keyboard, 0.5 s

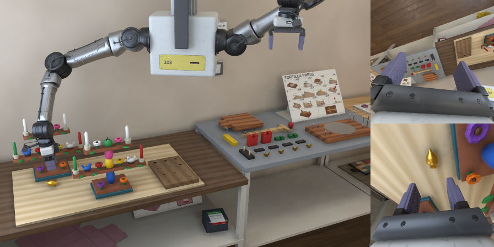R -612 908 1688, 10 99 3, -23 0 97, 53. L 361 318 1488, 0 100 0, -99 0 12, 94. Base. Camera 1037, 0 39 92, 100 0 0

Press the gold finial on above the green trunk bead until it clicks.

R> a21 f37 s2 q1 l1
